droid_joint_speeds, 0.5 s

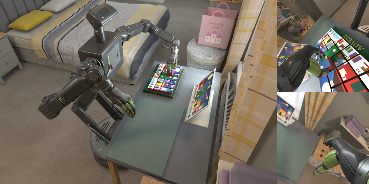R joints 99 94 -59 120 -87 91 -153, 351 -409 1177, 0 -1 -100, 100 0 0, 96, tips 15 -12 123, 21 106 124, 4 106 125, -13 107 122, -28 104 102. L joints 57 77 -77 85 130 -67 -101, 393 381 857, 8 -9 -99, 1 100 -9, 41, tips 15 -19 124, 24 -74 125, 6 -74 125, -10 -43 56, -22 -42 51. Torso joints 434. Base. Camera 692 -1000 1909, -29 67 -68, 93 36 -4

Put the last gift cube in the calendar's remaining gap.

[0.00, 0.00, 0.00, 0.00, 0.00, 0.00, 0.00, 0.00, 0.000, 0.000, 0.000, 0.000, 0.000, 0.000, 0.000, 0.000, 0.000, 0.000, 0.000, 0.000, 0.000, 0.000, 0.000, -0.09, -0.04, -0.01, -0.07, 0.02, 0.05, -0.10, 0.73, 0.000, 0.000, 0.000, 0.000, 0.000, 0.000, 0.000, 0.000, 0.000, 0.000, 0.000, 0.000, 0.000, 0.000, 0.000, 0.000, 0.000, 0.000, 0.000]
